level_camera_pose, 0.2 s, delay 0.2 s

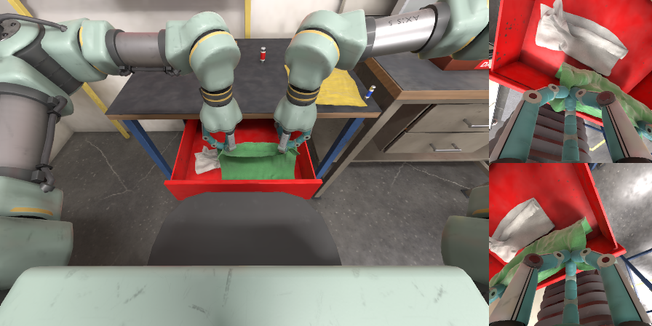R 112 359 304, 0 100 0, 50 0 -87, 3, tips 0 -9 144, 7 5 143, -8 6 143. L -55 360 303, 0 100 0, 50 0 87, 0, tips 0 7 144, 10 -6 144, -5 -3 143. Base. Head 0 55. Camera 1185, -1 83 56, 100 1 0
R528590326500600500550500413003t500500500i500500500m500500500 L486590326500600500550500587000t500500500i500500500m500500500 B500500500 E500500

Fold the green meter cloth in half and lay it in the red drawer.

R528592329500600502550502413000t500511494i489493492m512492492 L486592330500600502550498587000t500489494i487507492m512507492
